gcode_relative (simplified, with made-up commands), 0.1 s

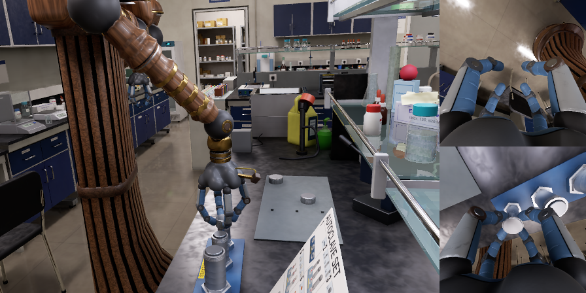R 350 -568 110, 0 0 -100, -98 -17 0, 39, tips 0 -29 178, 29 0 178, 0 30 178, -30 0 178. L -56 636 284, 0 0 -100, 90 -43 0, 60, tips 0 40 179, 39 0 178, 0 -39 178, -39 0 178. Base. Camera 307 -1537 606, 4 96 -27, 100 -6 -4

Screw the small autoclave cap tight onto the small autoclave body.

T1 G91 G1 X0.0 Y0.0 Z0.0 A0.0 B0.0 C-5.0 S24.5
T2 G91 G1 X0.0 Y0.0 Z0.0 A0.0 B0.0 C0.0 S59.4
